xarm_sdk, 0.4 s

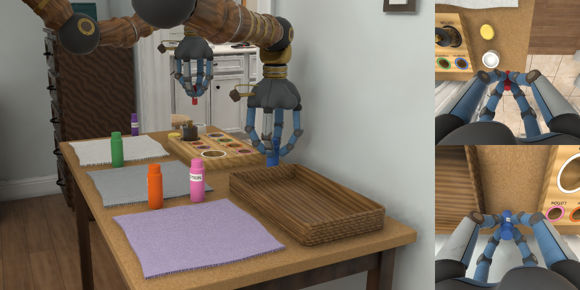R 774 -182 68, 0 0 -100, 70 71 0, 27, tips 0 -24 178, 22 0 178, 0 22 179, -24 0 179. L 756 299 145, 0 0 -100, -71 70 -1, 12, tips 0 16 179, 16 0 180, 0 -16 180, -17 0 179. Base. Camera 161 -1191 408, 40 88 -27, 91 -42 0
right.set_servo_cartesian([773.8, -182.0, 68.0, -180.0, 0.0, 135.2])
right.set_gripper_position(116)
right.move_thumb(0.0, -24.1, 178.4)
right.move_index(22.3, -0.2, 178.4)
right.move_middle(0.3, 22.2, 178.7)
right.move_ring(-24.3, -0.4, 178.7)
left.set_servo_cartesian([755.6, 299.1, 145.0, -179.7, 0.1, -134.6])
left.set_gripper_position(54)
left.move_thumb(0.0, 16.0, 179.3)
left.move_index(15.6, 0.1, 179.6)
left.move_middle(0.1, -16.0, 180.0)
left.move_ring(-16.8, 0.0, 178.5)
base.move(0.0, 0.0, 0.0)

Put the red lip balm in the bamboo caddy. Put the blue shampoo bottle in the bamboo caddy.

right.set_servo_cartesian([773.7, -182.4, 68.1, -180.0, 0.0, 135.2])
right.set_gripper_position(52)
right.move_thumb(0.0, -17.3, 174.7)
right.move_index(12.7, 0.2, 173.4)
right.move_middle(0.0, 10.8, 173.4)
right.move_ring(-13.1, -0.1, 173.4)
left.set_servo_cartesian([735.0, 244.4, 152.4, -179.9, -0.3, -134.7])
left.set_gripper_position(2)
left.move_thumb(0.0, 5.7, 173.8)
left.move_index(-0.2, 0.2, 170.2)
left.move_middle(1.2, 0.4, 170.6)
left.move_ring(-3.0, -0.9, 170.7)
base.move(0.0, -0.1, 0.0)
